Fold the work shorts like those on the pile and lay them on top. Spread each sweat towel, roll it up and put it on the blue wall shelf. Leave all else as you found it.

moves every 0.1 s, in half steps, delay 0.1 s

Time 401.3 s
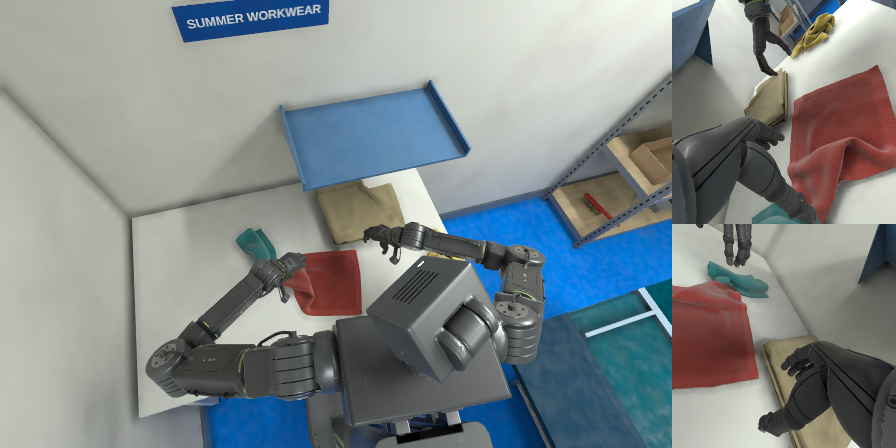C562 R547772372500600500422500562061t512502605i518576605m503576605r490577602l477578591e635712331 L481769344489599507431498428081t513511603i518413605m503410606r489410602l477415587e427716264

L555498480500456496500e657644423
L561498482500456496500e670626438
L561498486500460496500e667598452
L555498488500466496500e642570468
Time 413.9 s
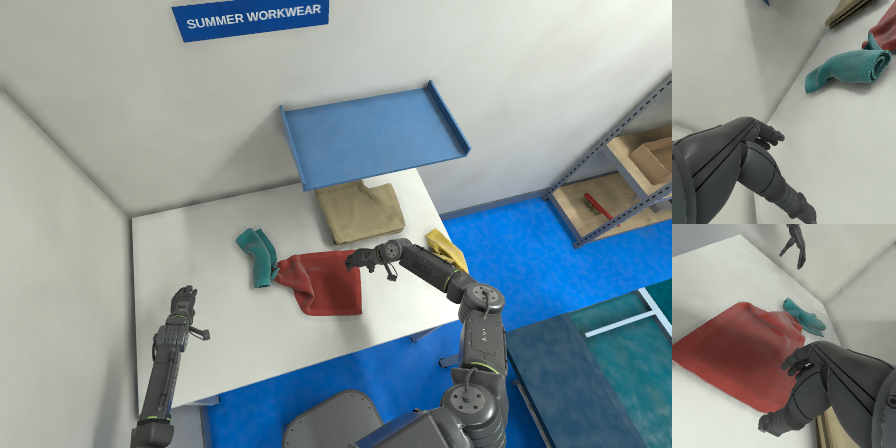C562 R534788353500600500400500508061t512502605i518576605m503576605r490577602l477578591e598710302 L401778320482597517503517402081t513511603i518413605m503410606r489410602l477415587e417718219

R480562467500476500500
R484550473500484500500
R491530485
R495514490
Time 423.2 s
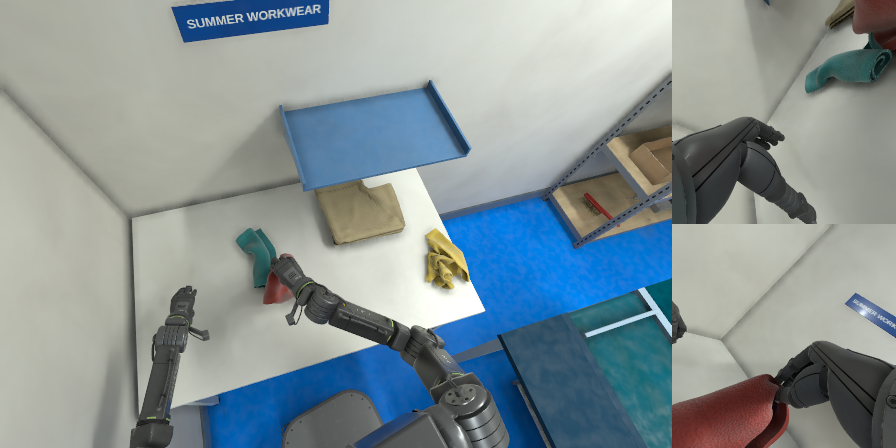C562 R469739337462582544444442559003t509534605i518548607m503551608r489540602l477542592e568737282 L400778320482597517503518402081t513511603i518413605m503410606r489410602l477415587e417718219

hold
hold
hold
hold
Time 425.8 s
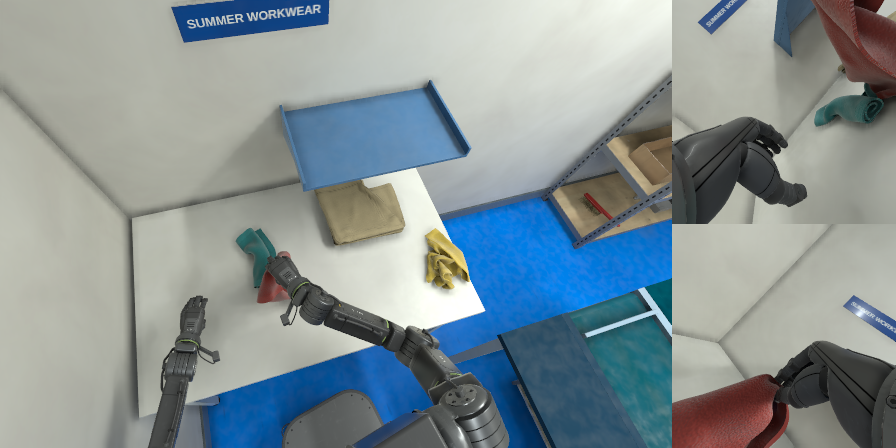C562 R465736336462581545446441560003t509534605i518548607m503551608r489540602l477542592e564737282 L414772313492585552498552415051t513491605i518428605m503428605r490427602l476426592e420727199

R490488497 L553474478539508491500
R490488497502502502500 L553476478539508491500i500499500
R492488497502502502500 L555474480539508491500
R492488497 L555474480540508493500
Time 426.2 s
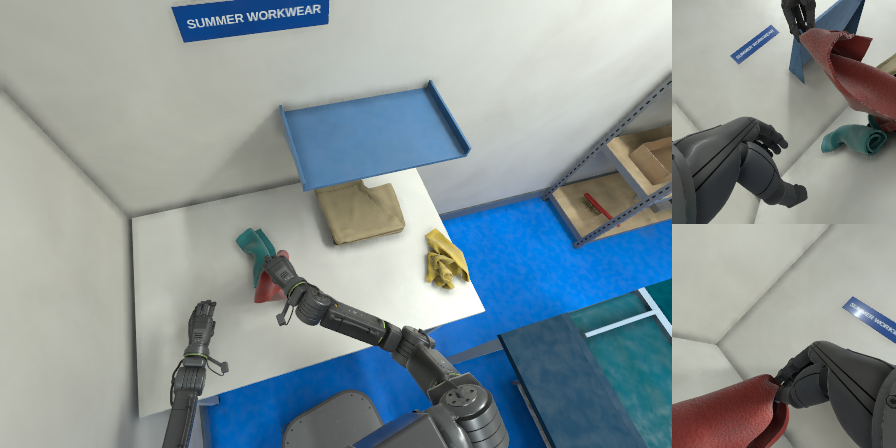C562 R463734336462580546447440560003t509534605i518548607m503551608r489540602l477542592e562737282 L423768311499572570498570428052t513493605i518428605m503428605r490427602l476426592e425731192

R492488497500502502500 L555474482538508493500
R492488497500502502500 L555474484538510493500
R490488497500504502500e489492509 L555472486538512493500
R490486497e491488515 L557472486538512495500
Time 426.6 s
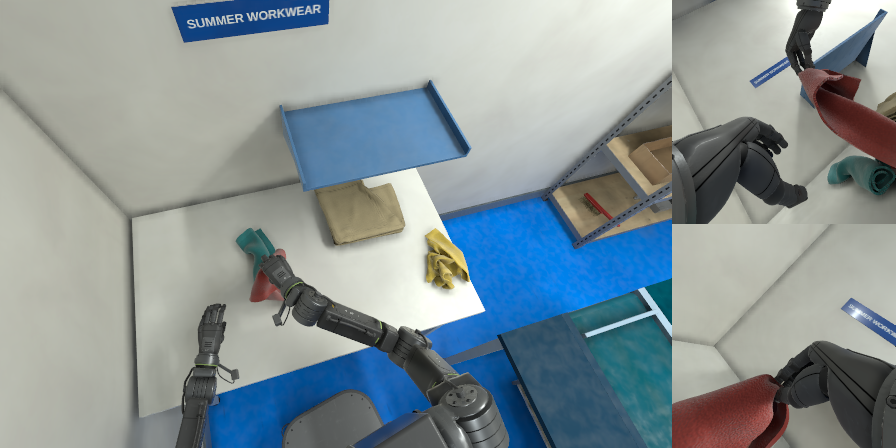C562 R461733336462580546448440561003t509534605i518548607m503551608r489540602l477541592e560737282 L432763308505555583497583445052t513493605i518428605m503428605r490427602l476426592e429734189

R490486499502502502500e493486519 L559472488538514495500
R492488499502502502500e493488517 L559472488538514495500
R492488497e491492513 L559470490538514495500
R492488497500502502500e488494507 L562470492538514495500
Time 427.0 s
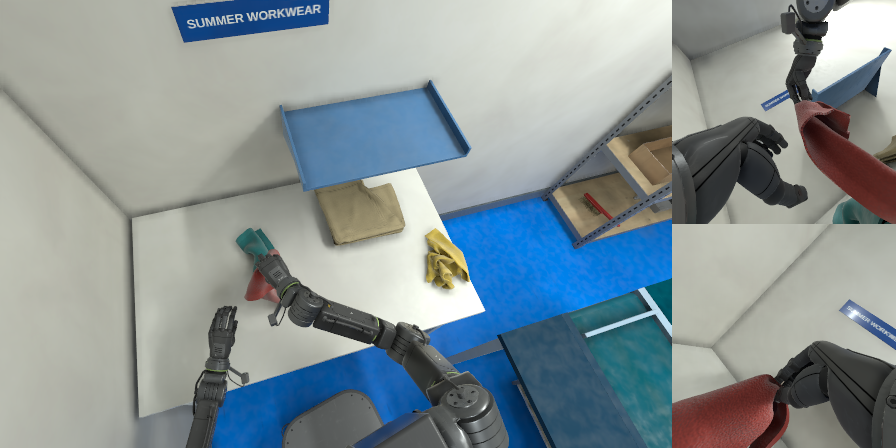C562 R459731335462579547449439561003t509534605i518548607m503551608r489540602l477542592e558735285 L441757307513536593496593464052t513493605i518428605m503428605r490427602l476426592e433736190

R492488497500502502500 L562468494538514495500
R492488497500502502500 L560468494536514493500
R494490496 L554472494530512496500
R494490496 L542478497524508496500
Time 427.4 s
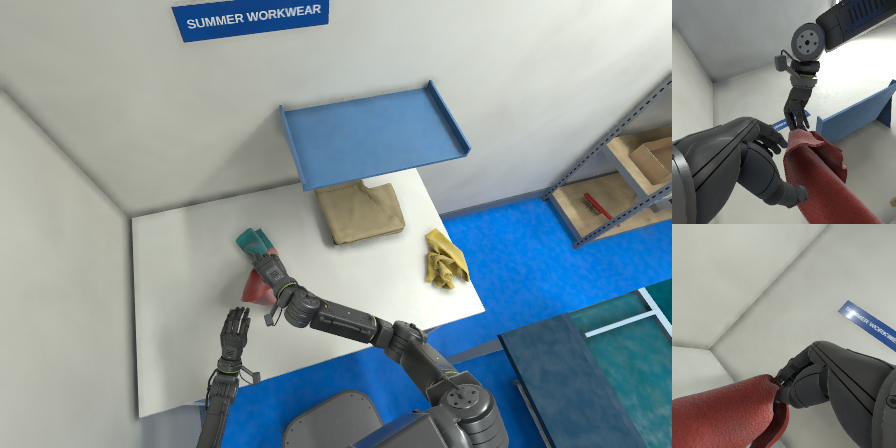C562 R458729335462579548450439562003t509534605i518548607m503551608r489540602l477542592e556734285 L451752306521516596497599484052t513493605i518428605m503428605r490427602l476426592e436739194

L528486498516506499500
hold
hold
hold
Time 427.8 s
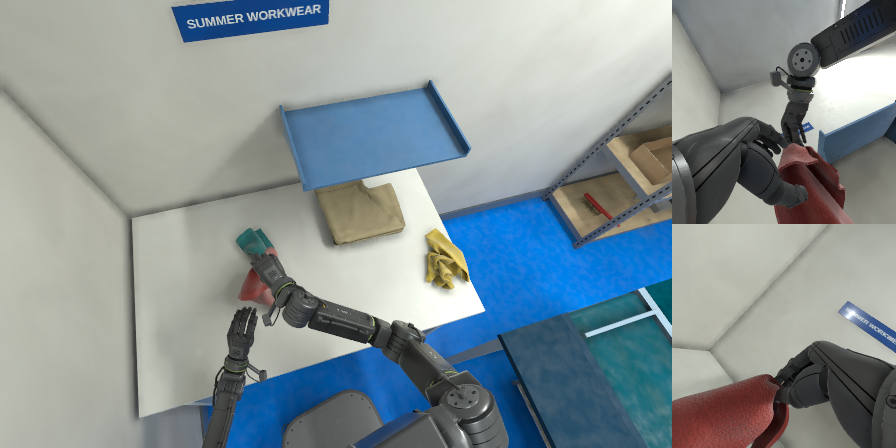C562 R457728335462579548450439562003t509534605i518548607m503551608r489540602l477542592e555734285 L454750306523509597498600491052t513493605i518428605m503428605r490427602l476426592e438739195

hold
hold
hold
R504498500 L502498500
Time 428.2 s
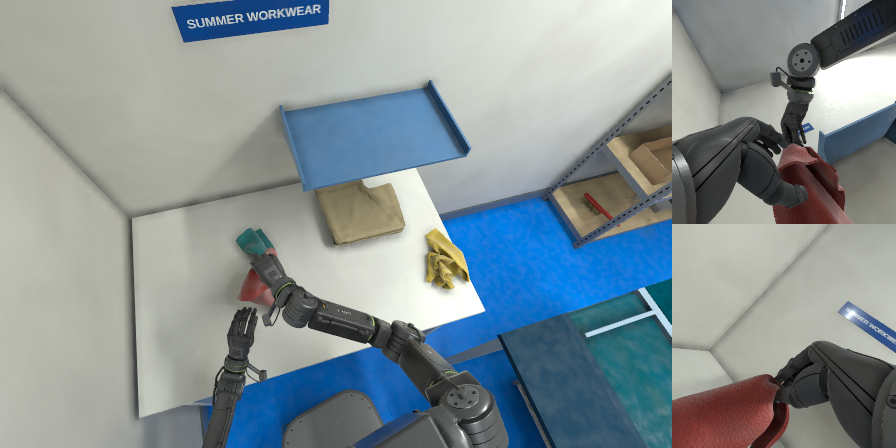C562 R457728335462579548450439562003t509534605i518548607m503551608r489540602l477542592e555734285 L454750306524509597498600491052t513493605i518428605m503428605r490427602l476426592e438739195

hold
hold
hold
hold
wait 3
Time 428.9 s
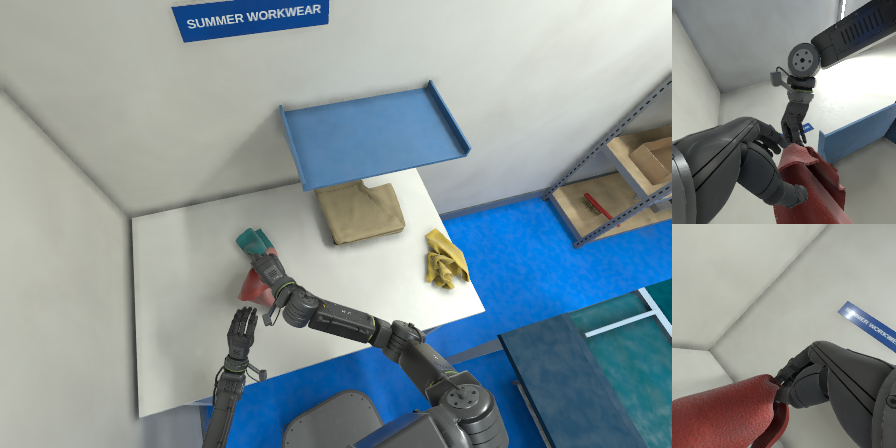C562 R457728335462579548450439562003t509534605i518548607m503551608r489540602l477542592e556734285 L454750306524509597498600491052t513493605i518428605m503428605r490427602l476426592e438739196

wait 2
L510496501500494500500t500499500i500502500m500502500r500502500
L518494503502486500500t500496500m500501500r500503500l500502500
L530490506502476500500t500487499i500507500m500503500r500502500
R504498498 L537488509502468500500t500497500i500502500m500501500
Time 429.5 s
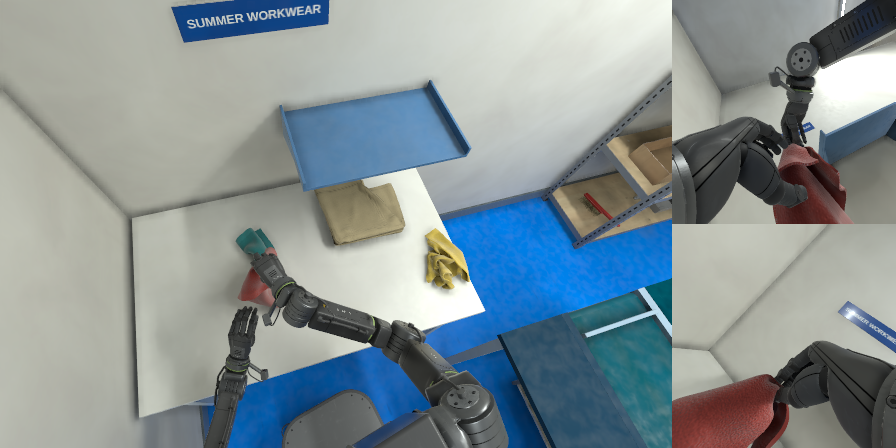C562 R457728335462579548450439562003t509534605i518548607m503551608r489540602l477542592e556734285 L456750307519509598498600492049t513490605i518430605m503429605r490429602l477427592e442741195

L537486511504462500500t500503500i500499500
L535486514504460502500
L531488514502460502500
L525488514502460500500
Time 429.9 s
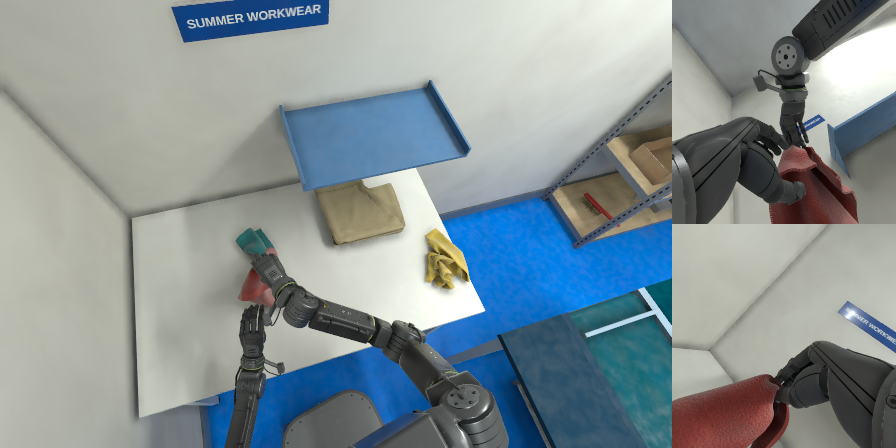C562 R457728335462579548450439562003t509534605i518548607m503551608r489540602l477542592e556734285 L461748309498507600499600493047t513490605i518430605m503430605r490429602l476428592e456746194

L521488515502460500500
L517490515504460500500
L513490517504460500500
L509492519504460500500e569500537
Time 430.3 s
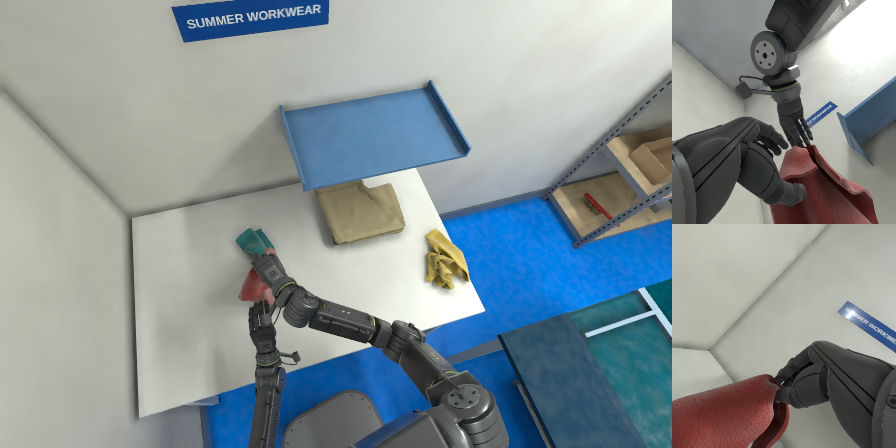C562 R457728335462579548450439562003t509534605i518548607m503551608r489540602l477542592e556734285 L463746312476505597501600495048t513491605i518430605m503430605r490429602l476428592e471748197

L502492528502464500500e547498547
L493492537502468500500e524494554
L483494545500476500500e504492562
L479494548500482500500e490490563
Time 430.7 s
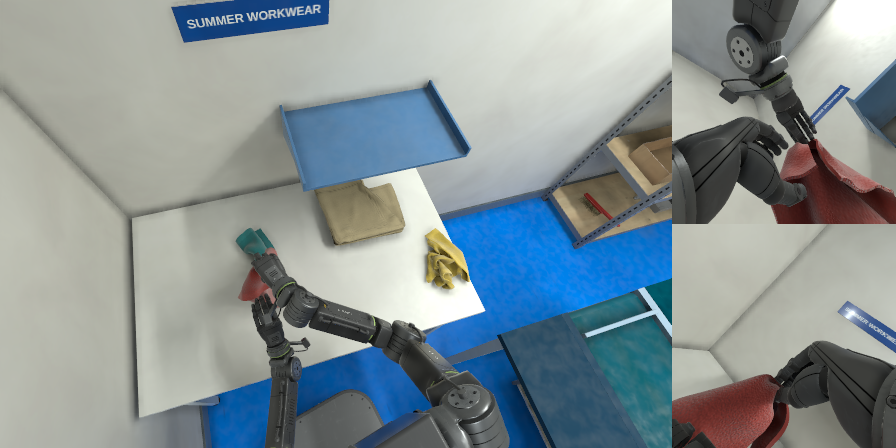C562 R458728335462579548451439562003t509534605i518548607m503551608r489540602l477542592e556734285 L462745317457504590502600497048t513491605i518430605m503430605r490429602l476428592e477747205

L479496542500486500500e486490555
L482496533e485490543
L489496519500494500500e490494527
Le495496514
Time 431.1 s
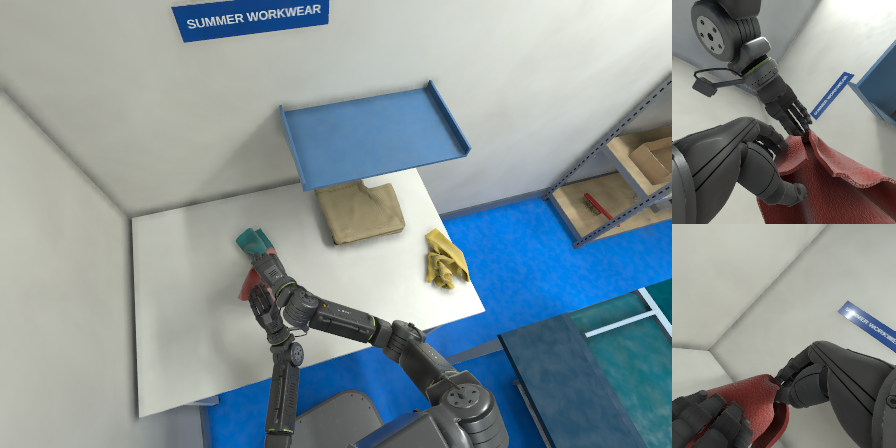C562 R457728335462579548451439562003t509534605i518548607m503551608r489540602l477542592e556734285 L459744324450503587502600497048t513491605i518430605m503430605r490429602l476428592e475746213

L498498500
hold
hold
hold
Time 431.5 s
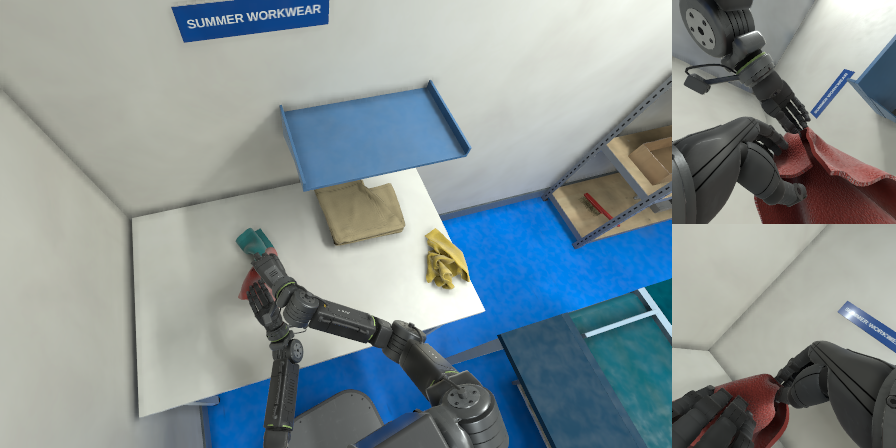C562 R458728335462579548451439562003t509534605i518548607m503551608r489540602l477542592e556734285 L458744324449504586502600497048t513491605i518430605m503430605r490429602l476428592e474746214

hold
hold
L500500496
hold
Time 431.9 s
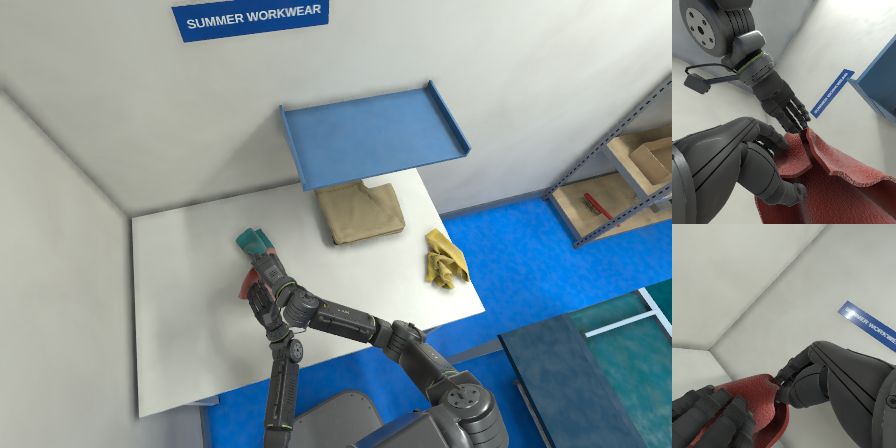C562 R458728335462579548451439562003t509534605i518548607m503551608r489540602l477542592e556734285 L458744324449504586502600497048t513491605i518430605m503430605r490429602l476428592e474746214

hold
L500498498
hold
hold
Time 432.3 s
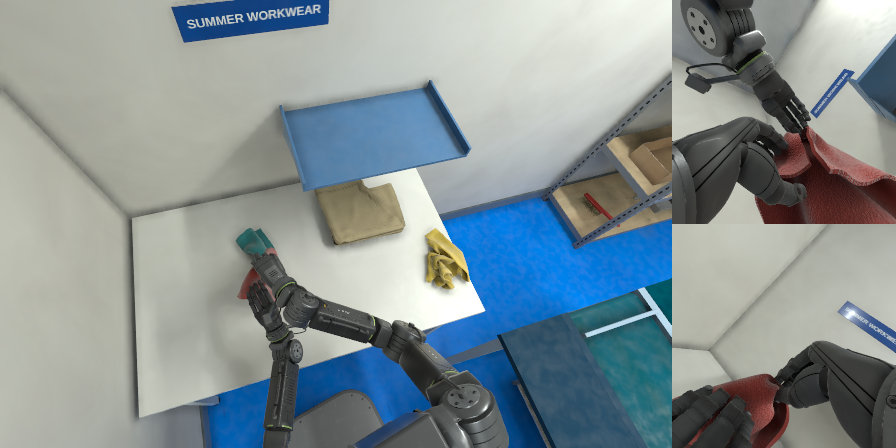C562 R457728335462579548451439562003t509534605i518548607m503551608r489540602l477542592e556734285 L458744324449504586502600497048t513491605i518430605m503430605r490429602l476428592e474746214

hold
Lt500495500i500505500m500505500r500505500l500504500
hold
Lt500495500i500505500m500505500r500505500l500504500
Lt500496500i500505500m500505500r500505500l500504500
Lt500496500i500505500m500505500r500505500l500504500
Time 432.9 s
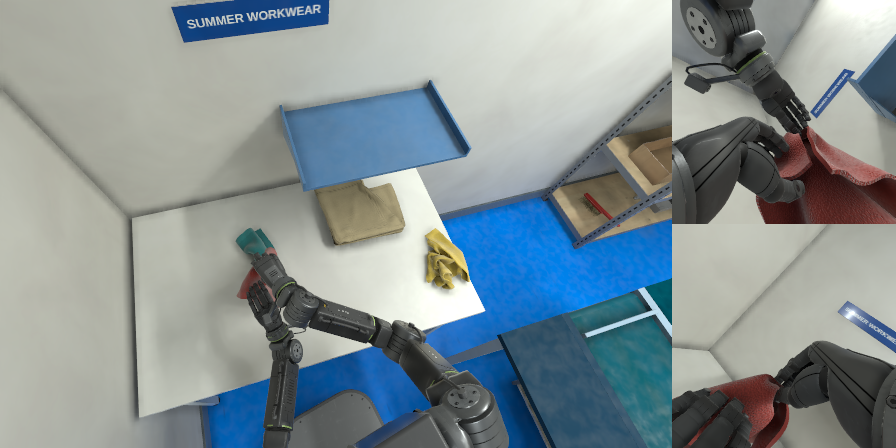C562 R457728335462579548451439562003t509534605i518548607m503551608r489540602l477542592e556734285 L458744324449504586502600497038t513486605i518435605m503436605r490435602l476432592e474746214

Lt500496500i500505500m500505500r500505500l500504500
Lt500496500i500505500m500505500r500505500l500504500
Lt500496500i500505500m500505500r500505500l500504500
Lt500496500i500505500m500505500r500505500l500505500
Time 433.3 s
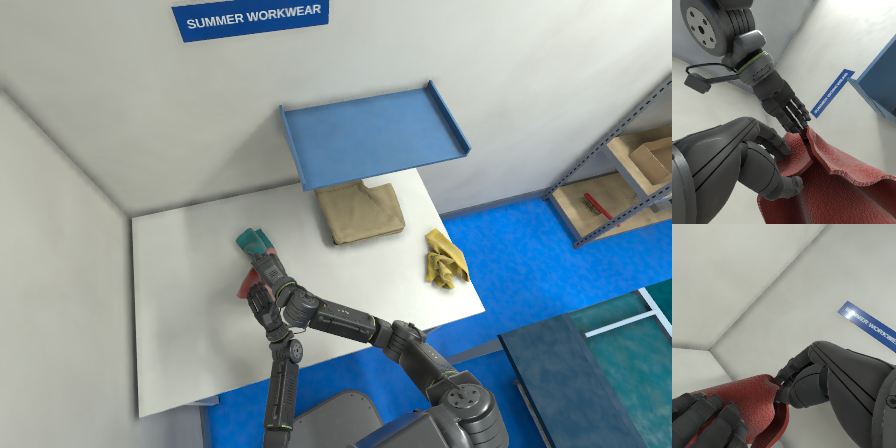C562 R458728335462579548451439562003t509534605i518548607m503551608r489540602l477542592e556734285 L458744324449504586502600497027t513481605i518442605m503442605r490441602l476438592e474746214

Lt500496500i500505500m500505500r500505500l500505500
Lt500495500i500505500m500505500r500505500l501505500
Lt499495500i500505500m500505500r500505500l501506500
Lt499495500i500505500m500505500r500505500l500506500
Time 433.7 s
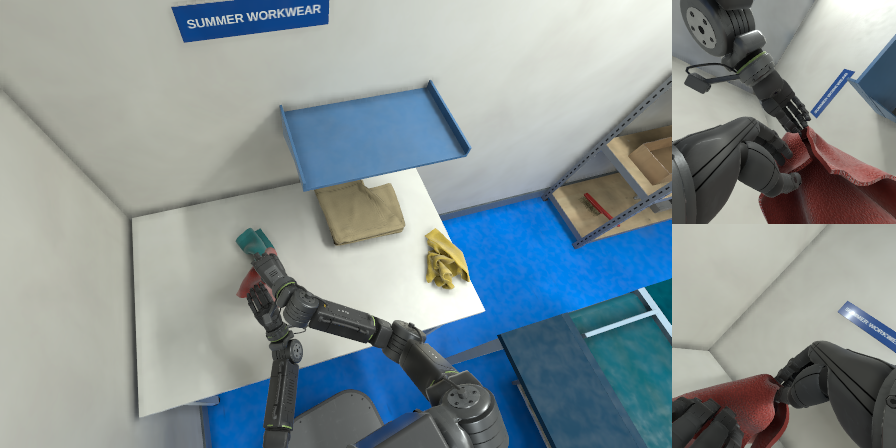C562 R458728335462579548451439562003t509534605i518548607m503551608r489540602l477542592e556734285 L458744324449504586502600497016t513476605i518448605m503448605r490447602l477444592e474746214

Lt500495500i500506500m500505500r500505500l500506500
Lt500495500i500506500m500505500r500506500l500506500
Lt500495500i500506500m500505500r500506500l500506500
Lt500494500i500506499m500505500r500506500l500506500
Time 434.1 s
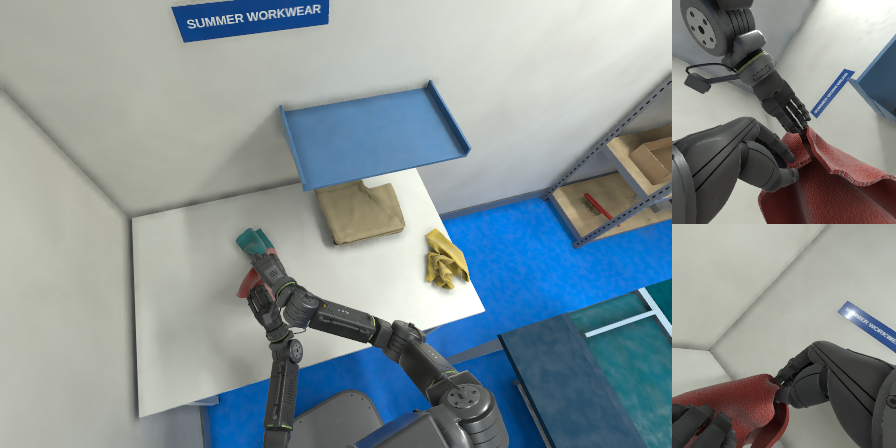C562 R457728335462579548451439562003t509534605i518548607m503551608r489540602l477542592e556734285 L458744324449504586502600497004t513471605i518454606m503454605r490454603l477452592e474746214

Lt500494500i500506499m500505500r500506500l500506500
Lt500493499i500506498m500506499r500505500l500506499
Lt500491499
Lt501491498m500503499
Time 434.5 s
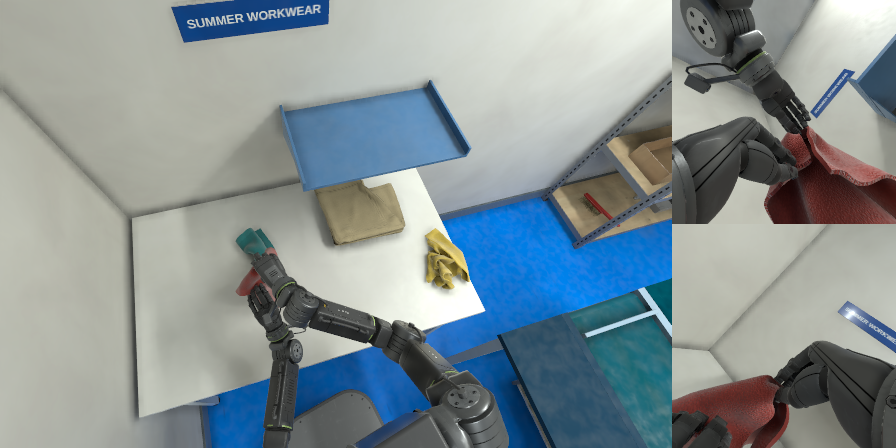C562 R457728335462579548451439562003t509534605i518548607m503551608r489540602l477542592e556734285 L458744324449504586502600497000t512469606i518460605m503458606r489461603l476459592e474746214

Lt502483495i499505498m501506497
Lt503477491i499509496m501508496
Lt503476491
hold
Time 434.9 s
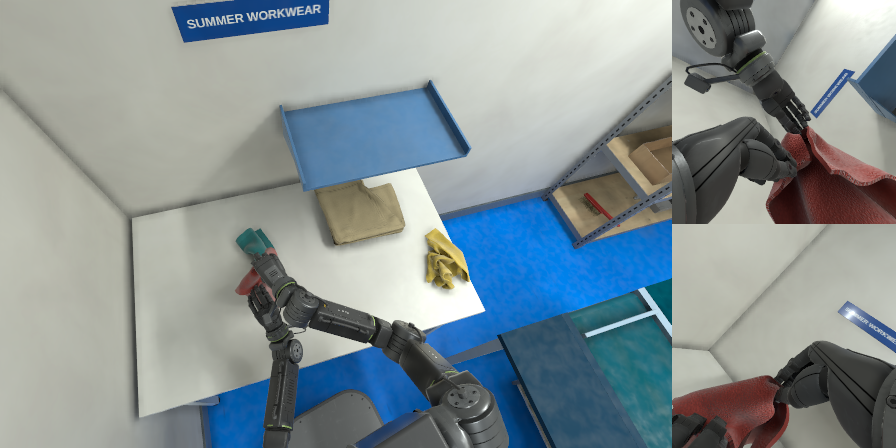C562 R457728335462579548451439562003t509534605i518548607m503551608r489540602l477542592e556734285 L458744324449504586502600497000t511467606i515461604m503458607r490462603l476460591e474746214

hold
hold
hold
hold
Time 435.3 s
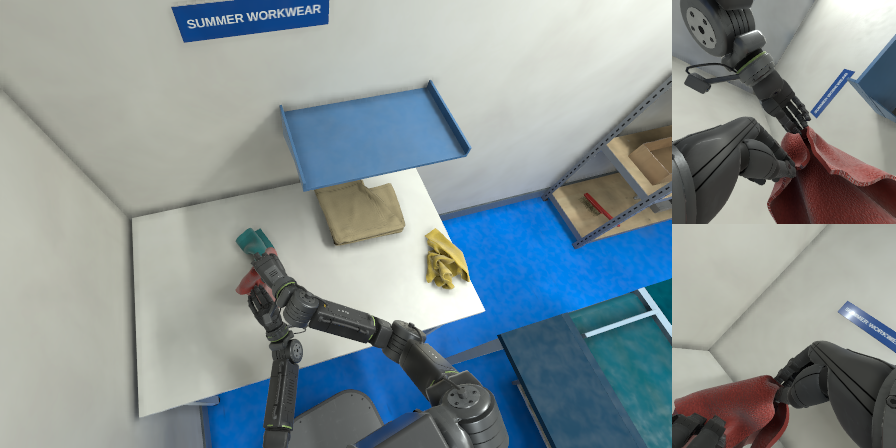C562 R457728335462579548451439562003t509534605i518548607m503551608r489540602l477542592e556734285 L458744324449504586502600497000t511466606i515461604m503458607r490462603l476460591e474746214

hold
R500498498502502502500 L498498496498506500500
L493498492496512500500
R496498498502504502500 L487496489494520498500
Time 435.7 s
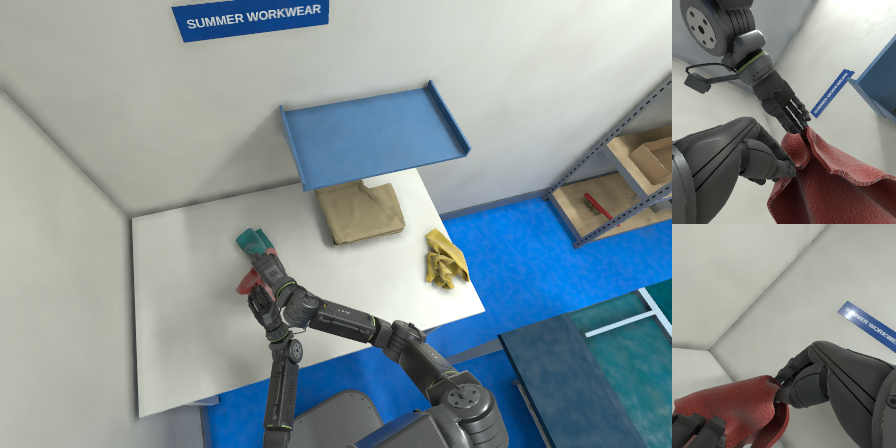C562 R457728335462579548451438562003t509534605i518548607m503551608r489540602l477542592e556734285 L458744324451504587502600496000t511466606i515461604m503458607r490462603l476460591e473746212

L481494485494528498500
R494498498502504500500 L479490485492532499500
R494498498502504502500 L477488486492534499500
R494498498502506502500 L475486488492534499500
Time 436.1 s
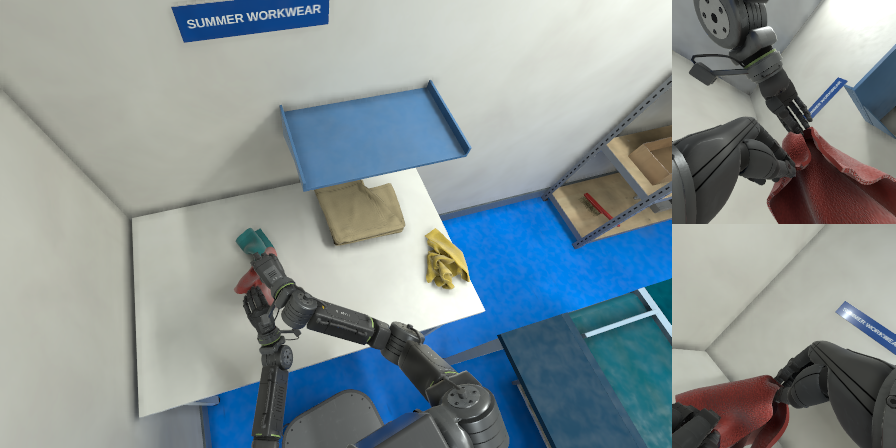C562 R457728335462578550452438562003t509534605i518548607m503551608r489540602l477542592e554735284 L455743323464508593502600492000t510466606i515461604m503458607r490462603l476460591e464747206

R494498500 L475486488492534497500
R494496500502506502500 L475484488492534497500
R494496500 L473484490492534497500
R494496500502506502500 L473482490492534499500
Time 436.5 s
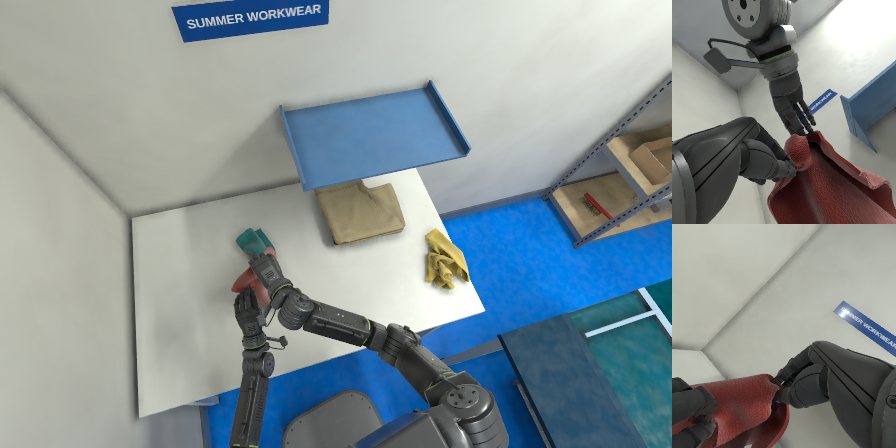C562 R455728336463577552455437563003t509534605i518548607m503551608r489540602l477542592e552735283 L452741321483513598501599487000t510466606i515461604m503458607r490462603l476460591e451744202

R494496500 L473480492492534499500
R494494500502506500500 L473480492490534501500
R494494502 L472478496488534501500
R494494502502504502500 L470476500486532503500
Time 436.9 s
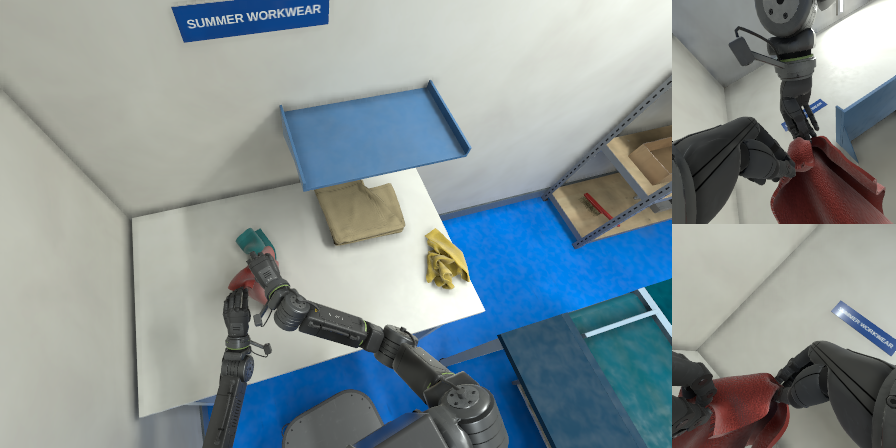C562 R454728336464577553457436564003t509534605i518548607m503551608r489540602l477542592e550735282 L448739320503519598499598481000t510466606i515461604m503458607r490462603l476460591e436738201

R494496502502504502500 L466474504484532503500t504477491
R494496502502506502500 L465472511482532505500
R494494502 L463470515482530505500
R494494502502506502500 L461466519482530505500
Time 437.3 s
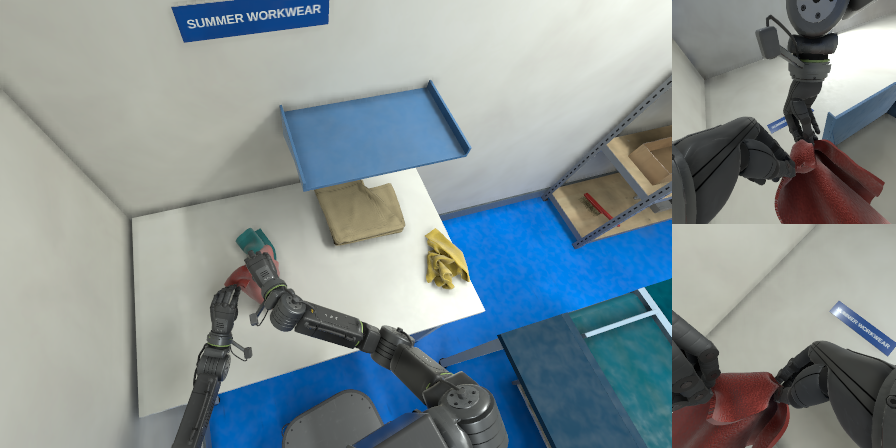C562 R453727337465576555459435564003t508534605i518548607m503551608r489540602l477542592e547734282 L443735321520527594493596474000t510466606i515461604m503458607r490462603l476460591e421727204

R494494502 L461464521484530505500
R494492504502504502500 L462460523482530505500
R494492504502504502500 L464460525482530505500
R494492504502506502500 L466456527482530505500
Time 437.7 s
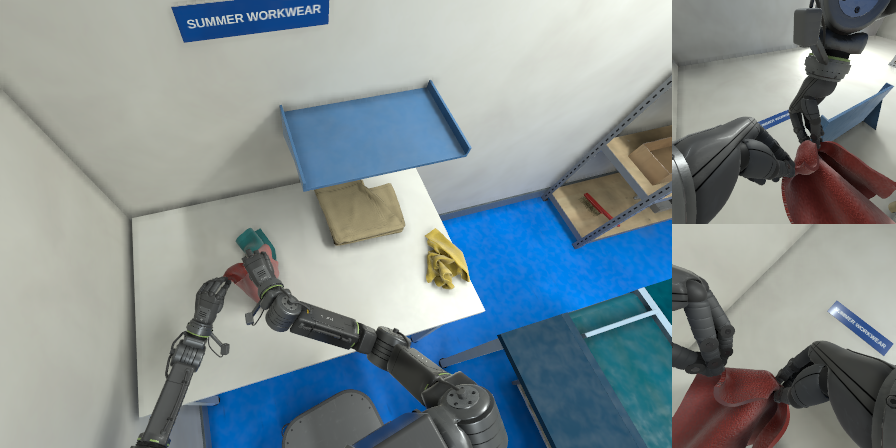C562 R451726338466575556461434564003t508534605i518548607m503551608r489540602l477542592e545734281 L436730325535537586485593467000t510466606i515461604m503458607r490462603l476460591e411713211

R494492504 L468452528482530507500
R494492504500504502500 L468446532483530509500
R494492504500504502500 L470442534483528511500
R496494504 L476446532485524511500
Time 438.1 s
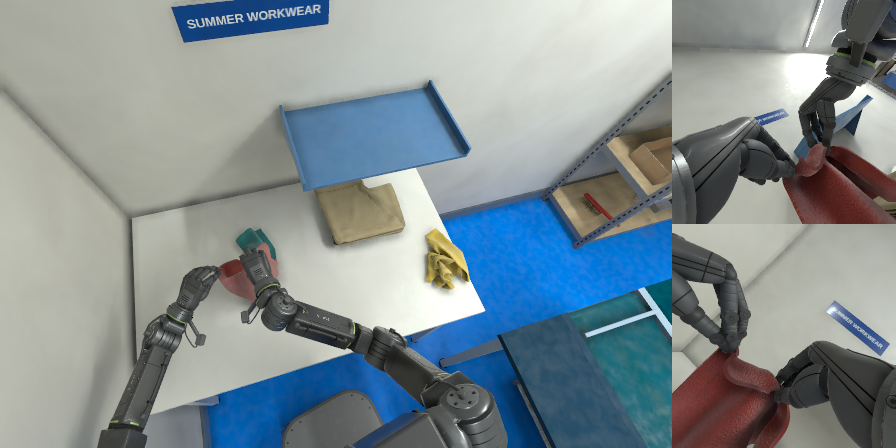C562 R449725339467575558463434565003t508534605i518548607m503551608r489540602l477542592e543733281 L431722330548546575475589461000t510466606i515461604m503458607r490462603l476460591e407699220

R498494502502504500500 L484454525487518509500
R500496500 L491470515492512505500
hold
L502492500498502502500
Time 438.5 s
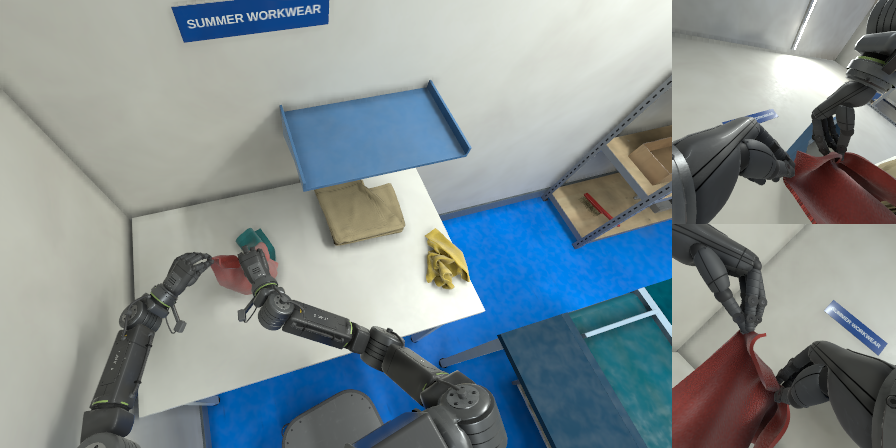C562 R449725339468574559464433565003t508534605i518548607m503551608r489540602l477542592e541732281 L428716333553553567467585459000t510466605i515461604m503458607r490462603l476460591e407692226

L504496500
hold
Lm501507496
hold
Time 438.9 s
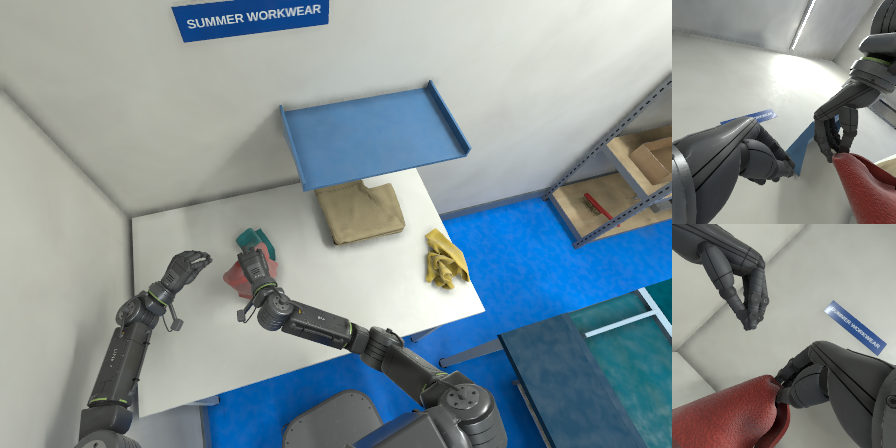C562 R449725339468574559464433565003t508534605i518548607m503551608r489540602l477542592e541732281 L428716334553554566467584458000t509465605i515461604m503459606r490462603l476460591e407692227

Lt504498499i503497501m500499499r500496500l501496500
hold
hold
Lt503495499i501499501m500501499
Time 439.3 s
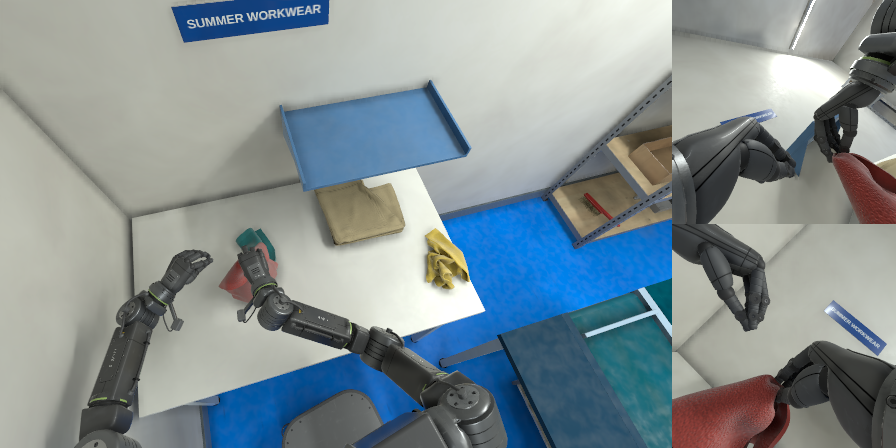C562 R449725339468574559464433565003t508534605i518548607m503551608r489540602l477542592e541732281 L428716334553554566467584458000t510466605i517460605m503458606r490459603l477457591e407692227

hold
Li500499500
hold
Lt502495499i499501500
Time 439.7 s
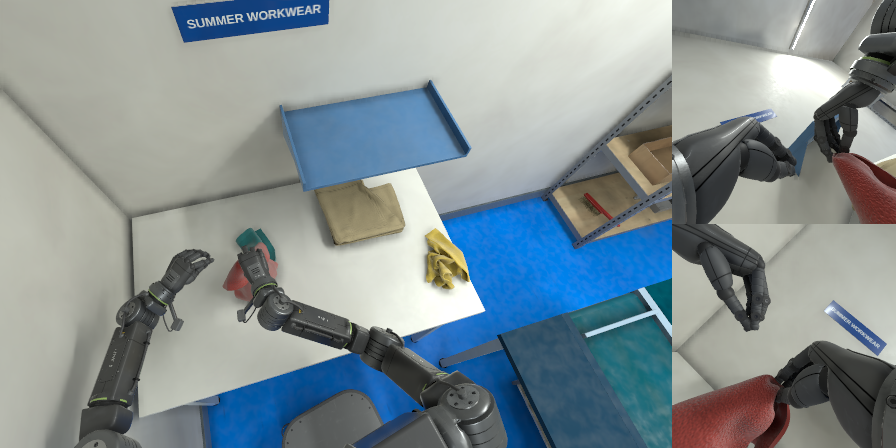C562 R449725339468574559464433565003t508534605i518548607m503551608r489540602l477542592e541732281 L428716334553554566467584458000t511465605i518458605m503458606r490458603l477456591e407692227

hold
hold
Lt502497499
hold
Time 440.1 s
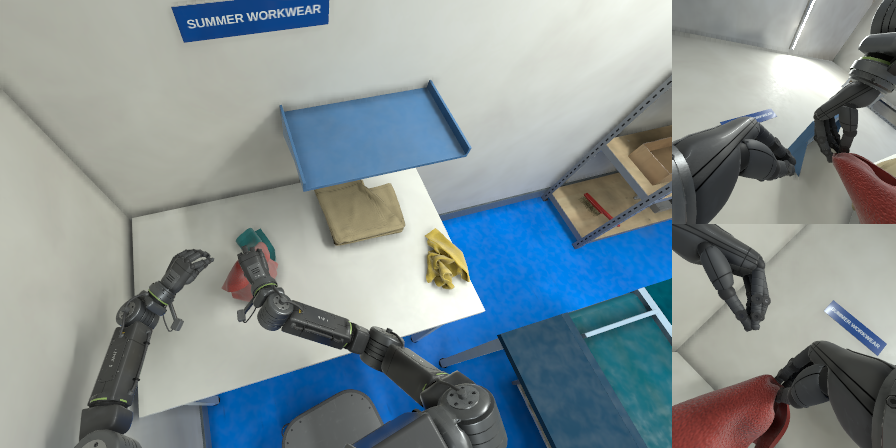C562 R449725339468574559464433565003t508534605i518548607m503551608r489540602l477542592e541732281 L428716334553553566467584458000t511464605i517458606m503457606r490458603l477456591e407692227

hold
hold
hold
hold
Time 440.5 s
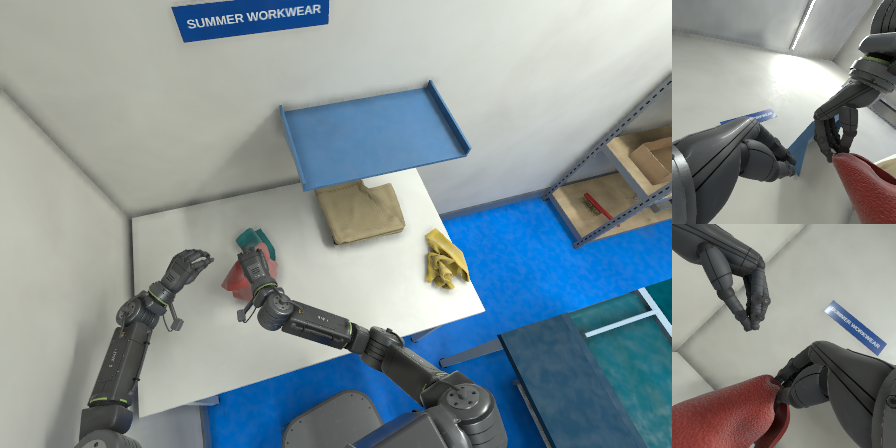C562 R449725339468574559464433565003t508534605i518548607m503551608r489540602l477542592e541732281 L428716334553553566467584458000t511465605i517458605m503457606r490458603l477456591e407692227

hold
hold
hold
hold
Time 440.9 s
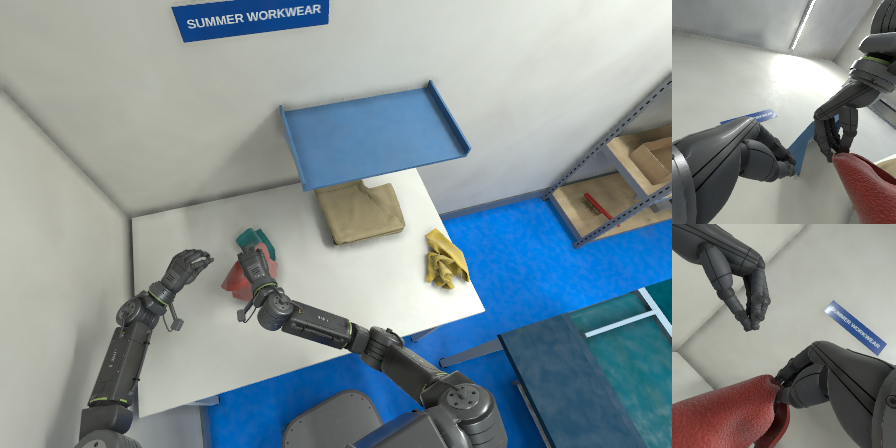C562 R449725339468574559464433565003t508534605i518548607m503551608r489540602l477542592e541732281 L428716334553553566467584458000t511465605i517458605m503457606r490458603l477456591e407692227

hold
hold
hold
hold
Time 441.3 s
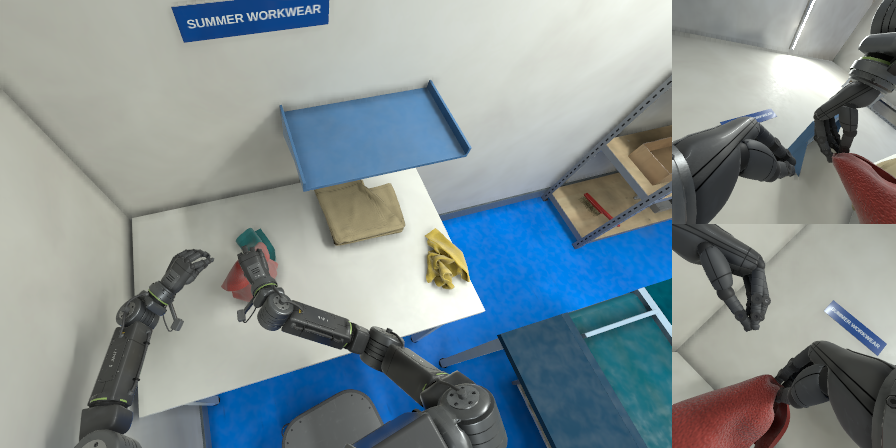C562 R449725339468574559464433565003t508534605i518548607m503551608r489540602l477542592e541732281 L428716334553553566467584458000t511465605i517458605m503457606r490458603l477456591e407692227

hold
hold
hold
hold
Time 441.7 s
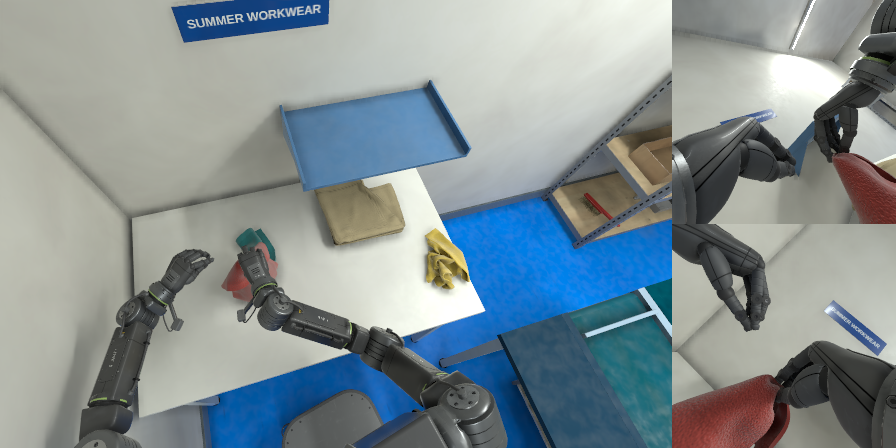C562 R449725339468574559464433565003t508534605i518548607m503551608r489540602l477542592e541732281 L428716334553554566467584458000t511465605i517458605m503457606r490458603l477456591e407692227

hold
hold
hold
hold
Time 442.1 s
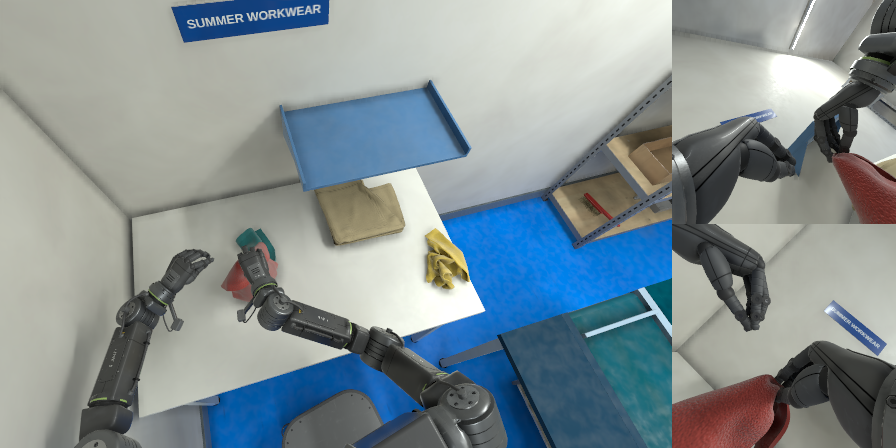C562 R449725339468574559464433565003t508534605i518548607m503551608r489540602l477542592e541732281 L428716334553553566467584458000t511465605i517458605m503457606r490458603l477456591e407692227

hold
hold
L507504487504494498500
L512514473508488495500t502504500i501494501m500494501r499493501l498494502
